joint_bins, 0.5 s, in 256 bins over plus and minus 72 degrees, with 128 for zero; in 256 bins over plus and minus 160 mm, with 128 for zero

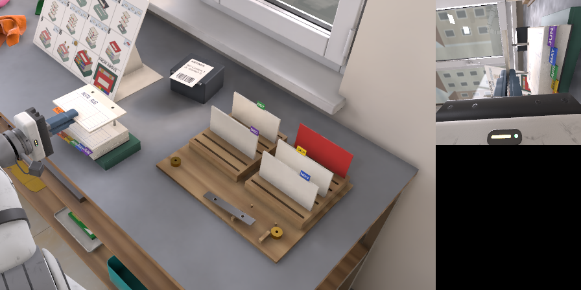R joints -66 58 113 -104 88 81, 461 378 121, 99 -17 -1, -1 0 -100, 4. Torso joints 480. Camera -30 -309 826, 62 36 -70, 56 -83 6

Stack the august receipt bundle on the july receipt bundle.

128 133 125 128 129 131 0 128
